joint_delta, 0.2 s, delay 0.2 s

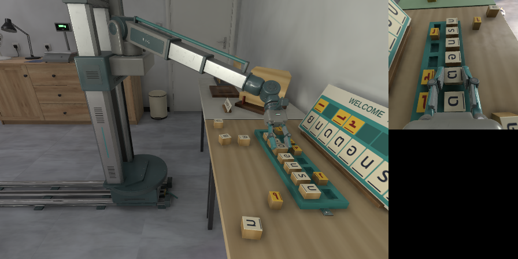R joints 33 75 173 175 125 55 83, 701 -608 54, -1 -80 -60, -100 1 0, 39. Torso joints 695. Base. Camera 372 -1203 421, 3 89 -46, 100 -3 1

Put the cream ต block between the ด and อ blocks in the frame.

R500493501501496493505515 B500500500
